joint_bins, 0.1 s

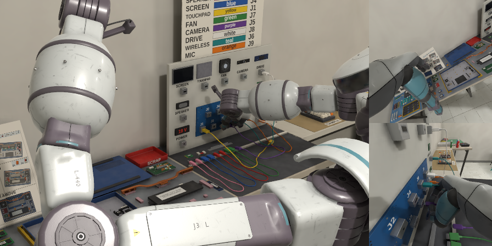R joints 115 36 -98 61 42 -77 143, 1026 -431 66, 56 -3 -83, -7 -100 -1, 0, tips 24 44 132, 29 71 135, 9 56 78. L joints 130 78 -57 110 87 -98 30, 609 461 482, 0 0 -100, -100 0 0, 119, tips 21 14 152, 30 -130 154, 6 -130 154. Torso joints 379. Base. Camera -397 959 887, 72 -58 -38, -63 -78 1

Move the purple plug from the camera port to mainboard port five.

127 123 132 120 133 121 131 0 128 128 128 128 128 128 128 128 128 128 128 128 128 128 128 128 255 128 128 128 128 128 128 128 128 128 128 128 128 128
